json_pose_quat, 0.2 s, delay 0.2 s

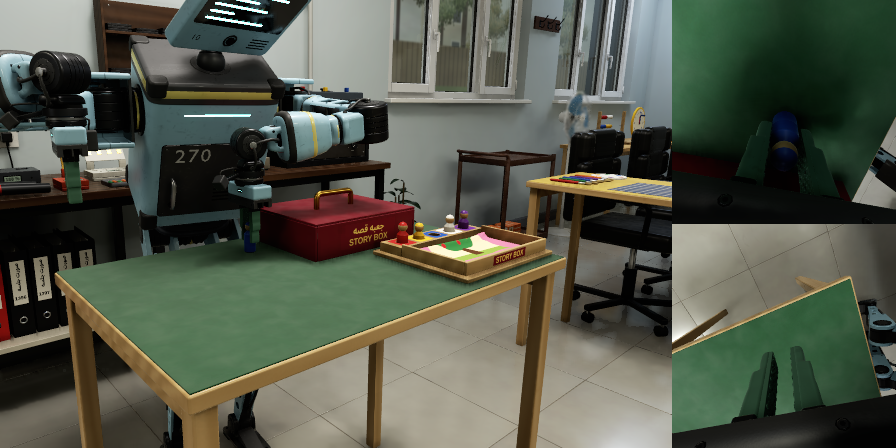R 470 -364 172, 0 1 -100, -100 -1 0, 15. L 389 -6 37, -1 0 -100, -98 -18 1, 25. Base. Camera 1509 -438 343, -84 49 -23, 50 86 1
{"right": {"position": [0.470, -0.364, 0.172], "rotation": [0.002, -0.710, 0.704, 0.004], "gripper": 0.015}, "left": {"position": [0.389, -0.006, 0.037], "rotation": [0.003, 0.767, -0.642, -0.003], "gripper": 0.025}, "base": [0.000, 0.000, 0.000]}

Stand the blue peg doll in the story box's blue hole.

{"left": {"position": [0.392, 0.001, 0.072], "gripper": 0.017}}
